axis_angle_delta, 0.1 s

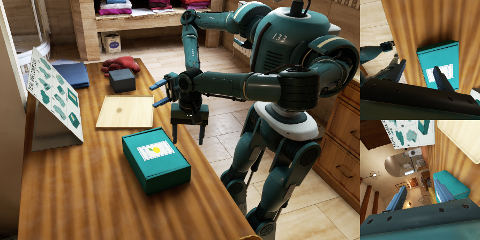R 467 -189 162, 93 35 -13, -14 0 -99, 70. L 451 136 178, 0 -1 -100, 93 -37 1, 70. Base. Camera 761 869 778, -30 -78 -55, -94 34 3

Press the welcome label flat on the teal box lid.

right position: 0.0 0.0 0.0
left position: -2.4 4.5 2.0; rotation: 0.05 0.04 -1.00 11.5
base: 0.0 0.0 0.0
